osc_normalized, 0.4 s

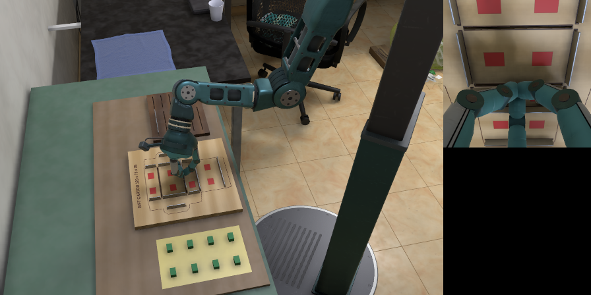R 359 278 56, 0 0 -100, 15 -99 0, 0, tips 0 -5 153, 6 3 151, -8 5 151. Base. Camera -134 980 1016, 33 -62 -71, -89 -46 0

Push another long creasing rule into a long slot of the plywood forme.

[0.001, -0.002, -0.009, 0.000, 0.000, 0.000, 0.72, 0.000, 0.000, 0.000, 0.000, 0.000, 0.000, 0.000, 0.000, 0.000, 0.000, 0.000, 0.000]
